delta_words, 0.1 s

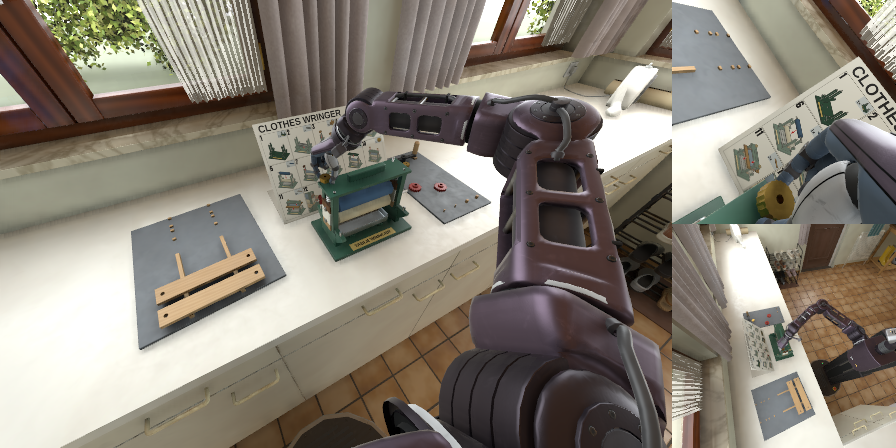R -27 352 500, 1 100 0, -80 1 60, 16, tips 12 19 104, 13 59 105, 5 37 61, -8 34 54, -18 33 49. Base. Head -28 46. Camera 560, 0 72 69, 100 0 0

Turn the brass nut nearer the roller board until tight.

R down 1 away 1 ccw 21 tipleft 1 close 4t500502500i500496500m500500501r500501502l500500500 B500500500
